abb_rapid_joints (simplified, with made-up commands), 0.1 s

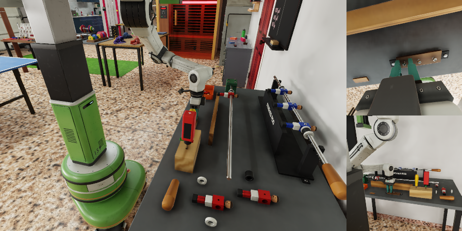R joints -100 56 119 118 -47 -85 -29, 575 109 845, 0 0 -100, 0 -100 0, 20. Torso joints 544. Base. Camera 693 -782 1366, -23 83 -50, 96 26 0
MoveAbsJ [-99.9,56.4,118.9,118.3,-47.1,-84.9,-29.3], v10, fine, tool0;
g_MoveTo 20.3;
Set_torso [544.5];
Set_base [0.0,0.0,0.0];

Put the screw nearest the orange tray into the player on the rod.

MoveAbsJ [-99.9,56.4,119.0,118.3,-47.0,-84.8,-29.3], v10, fine, tool0;
g_MoveTo 8.3;
